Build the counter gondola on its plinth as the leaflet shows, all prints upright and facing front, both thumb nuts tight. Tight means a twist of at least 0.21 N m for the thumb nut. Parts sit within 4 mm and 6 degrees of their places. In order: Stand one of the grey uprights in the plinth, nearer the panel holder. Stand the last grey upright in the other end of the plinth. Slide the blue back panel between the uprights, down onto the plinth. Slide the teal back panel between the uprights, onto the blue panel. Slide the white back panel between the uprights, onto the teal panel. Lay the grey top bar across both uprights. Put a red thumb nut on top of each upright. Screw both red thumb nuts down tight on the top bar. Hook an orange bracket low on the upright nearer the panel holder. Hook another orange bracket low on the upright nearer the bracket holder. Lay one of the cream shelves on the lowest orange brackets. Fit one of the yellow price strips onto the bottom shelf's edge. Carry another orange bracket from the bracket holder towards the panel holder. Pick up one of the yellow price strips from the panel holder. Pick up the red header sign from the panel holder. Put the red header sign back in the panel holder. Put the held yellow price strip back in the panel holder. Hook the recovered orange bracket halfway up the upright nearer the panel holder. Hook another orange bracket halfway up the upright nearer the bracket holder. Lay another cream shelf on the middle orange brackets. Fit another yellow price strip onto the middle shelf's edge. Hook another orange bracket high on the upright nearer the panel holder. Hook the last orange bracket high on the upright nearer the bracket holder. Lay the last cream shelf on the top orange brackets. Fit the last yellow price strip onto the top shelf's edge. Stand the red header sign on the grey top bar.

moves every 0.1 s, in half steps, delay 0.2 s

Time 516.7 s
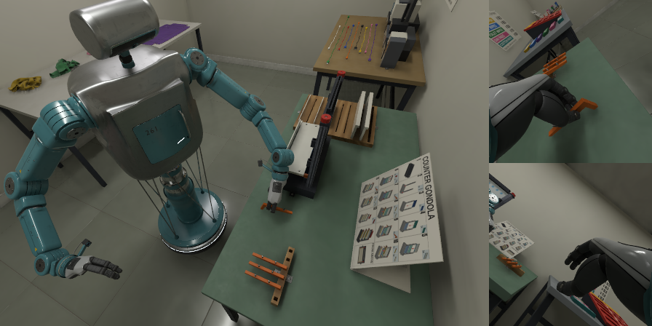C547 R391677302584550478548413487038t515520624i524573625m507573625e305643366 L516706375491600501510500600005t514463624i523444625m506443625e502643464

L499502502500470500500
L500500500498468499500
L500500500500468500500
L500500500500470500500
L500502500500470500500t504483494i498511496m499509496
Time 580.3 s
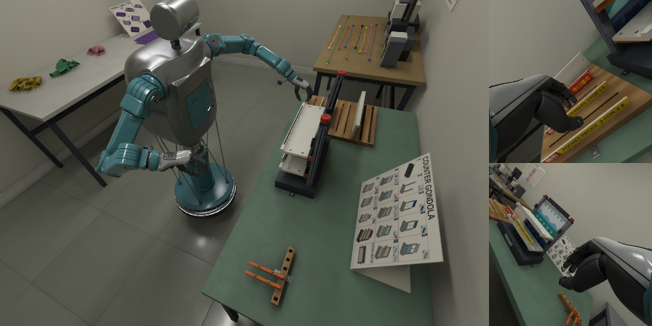C547 R454644374550587505586450508019t515530625i524564626m506564625e360655398 L583689548515599493411517542030t515476624i524430626m506430625e499627604

L517526522509500516500
L510518512505500510500
L504510506502500505500
hold
L500500500
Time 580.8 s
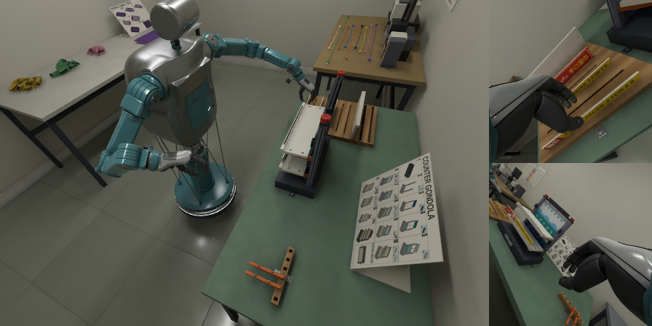C547 R454644374550587505586450508019t515530625i524564626m506564625e360655398 L587696555499600499409500542030t515476624i524430626m506430625e504630599

hold
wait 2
Lt500496501i500506500m501505500
hold
Lt500496500m500505500
Lt500497499m500502499
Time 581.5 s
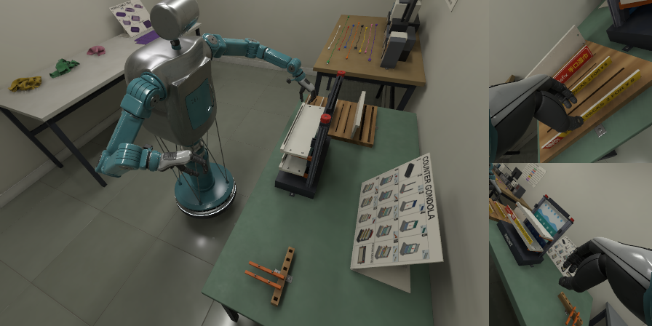C547 R454644374550587505586450508019t515530625i524564626m506564625e360655398 L587696555499600500409500542024t515473625i524435626m507434625e504630598

Lt500492498i499504499m500504499
Lt500499500i500501500m500501500
L500508500t500496499i500503499m500502499
L502520501501500498500t500502501i500498501m500499501
L502534501i500498500
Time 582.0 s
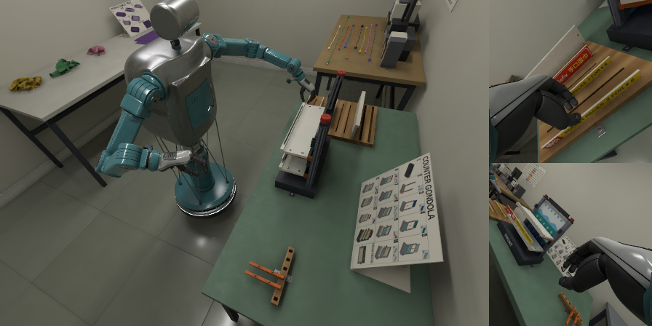C547 R454644374550587505586450508019t515530625i524564626m506564625e360655398 L587697555500600500409500542014t515468624i524439625m507438624e504630598

L502548501i500498500m500499501
L500548500
L501534498
L500518500
hold
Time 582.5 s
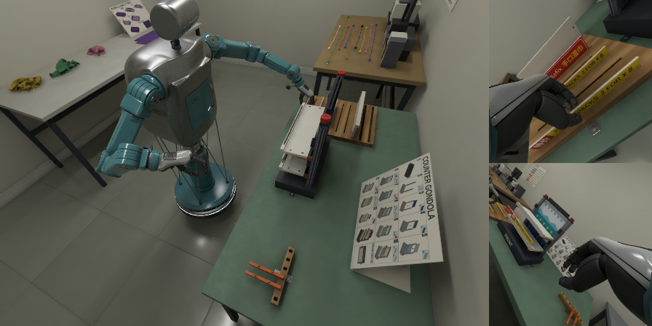C547 R454644374550587505586450508019t515530625i524564626m506564625e360655398 L588707555500600500409500542018t515470625i524437625m507437626e505635595

hold
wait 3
L503498499
hold
hold
hold
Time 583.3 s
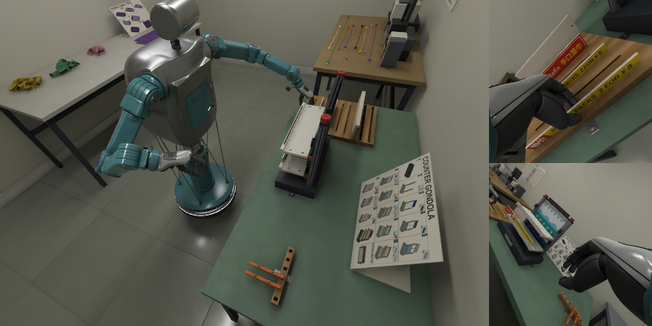C547 R454644374550587505586450508019t515530625i524564626m506564625e360655398 L588708555500600500409500542018t515470625i524437625m507437626e505635595

Lt500494500i500504500m500506500
hold
Lt500494500i500504500m500506500
Lt500495500i500504500m500506500
Lt500495500i500504500m500506500
Lt500495499i500504500m500506499
